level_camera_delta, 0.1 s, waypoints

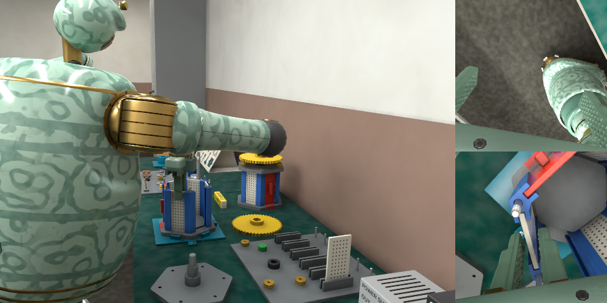R -137 346 1035, 0 100 0, 27 0 96, 17. L -514 164 1279, -1 100 0, 83 1 -55, 110. Base. Camera 487, 0 20 98, 100 -1 0

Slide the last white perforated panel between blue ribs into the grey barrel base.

R500497500 L500500499500500499500 B500500500
